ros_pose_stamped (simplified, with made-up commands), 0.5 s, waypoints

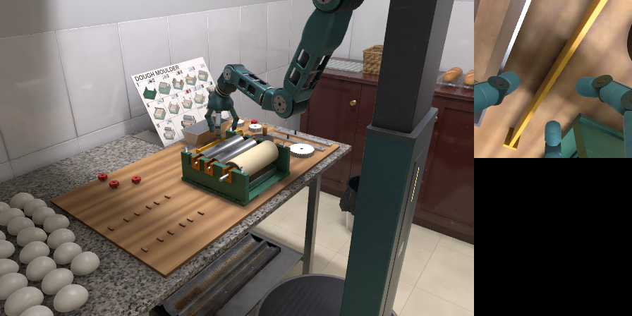R 537 -105 78, 0 0 -100, -100 5 0, 61, tips 0 -46 152, 30 17 152, -31 18 153. Base. Camera -318 969 644, 53 -72 -44, -81 -58 -1
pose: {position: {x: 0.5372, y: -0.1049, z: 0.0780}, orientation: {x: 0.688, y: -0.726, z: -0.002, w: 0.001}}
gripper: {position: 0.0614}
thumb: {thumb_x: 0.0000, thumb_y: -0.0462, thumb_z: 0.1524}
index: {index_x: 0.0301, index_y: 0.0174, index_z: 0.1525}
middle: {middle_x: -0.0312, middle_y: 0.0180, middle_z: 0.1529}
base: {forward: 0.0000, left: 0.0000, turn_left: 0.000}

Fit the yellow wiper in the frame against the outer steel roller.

pose: {position: {x: 0.5372, y: -0.1049, z: 0.0780}, orientation: {x: 0.688, y: -0.726, z: -0.002, w: 0.000}}
gripper: {position: 0.0333}
thumb: {thumb_x: 0.0000, thumb_y: -0.0280, thumb_z: 0.1524}
index: {index_x: 0.0213, index_y: 0.0119, index_z: 0.1526}
middle: {middle_x: -0.0198, middle_y: 0.0113, middle_z: 0.1520}
base: {forward: 0.0001, left: 0.0000, turn_left: 0.000}
